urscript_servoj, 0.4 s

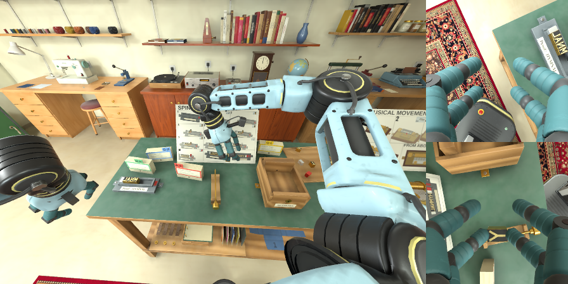R joints 121 44 -119 100 -70 109 89, 416 -279 219, -30 -36 -88, -76 64 0, 32, tips 19 -24 131, 19 24 131, -19 18 130, -19 -17 130. L joints 104 48 -94 121 -106 98 14, 477 195 220, 39 26 -88, 55 -84 0, 32, tips 19 24 131, 19 -24 131, -19 -24 131, -19 24 131. Torso joints 666. Base. Head -29 40. Camera 129 -42 580, 67 -37 -64, -48 -88 0
servoj([2.1075, 0.7680, -2.0732, 1.7487, -1.2247, 1.8940, 1.5534]) # right
rq_move(181) # right
set_thumb([0.019, -0.024, 0.131]) # right
set_index([0.019, 0.024, 0.131]) # right
set_middle([-0.019, 0.018, 0.130]) # right
set_ring([-0.019, -0.017, 0.130]) # right
servoj([1.8211, 0.8345, -1.6444, 2.1061, -1.8465, 1.7116, 0.2401]) # left
rq_move(182) # left
set_thumb([0.019, 0.024, 0.131]) # left
set_index([0.019, -0.024, 0.131]) # left
set_middle([-0.019, -0.024, 0.131]) # left
set_ring([-0.019, 0.024, 0.131]) # left
set_torso([0.666])
set_base([0.000, 0.000, 0.0000])
set_head([-0.4979, 0.6945])

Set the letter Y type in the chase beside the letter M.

servoj([2.1099, 0.7710, -2.0728, 1.7535, -1.2242, 1.8944, 1.5557]) # right
set_thumb([0.019, -0.025, 0.131]) # right
set_index([0.019, 0.024, 0.130]) # right
set_middle([-0.019, 0.003, 0.125]) # right
set_ring([-0.019, -0.004, 0.125]) # right
servoj([1.8222, 0.8356, -1.6435, 2.1100, -1.8455, 1.7131, 0.2426]) # left
rq_move(183) # left
set_base([0.057, 0.105, 0.0673])
set_head([-0.4968, 0.6947])
